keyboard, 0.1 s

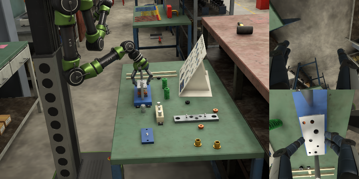R -4 732 1696, -1 100 0, -100 -1 2, 50, tips 0 -33 145, 12 34 146, -12 34 146. L -309 568 2382, -6 99 15, -90 -12 41, 126, tips 0 75 145, 12 -74 147, -12 -74 147. Base. Camera 822, -3 41 91, 100 6 0

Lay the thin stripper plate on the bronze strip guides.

R> x15
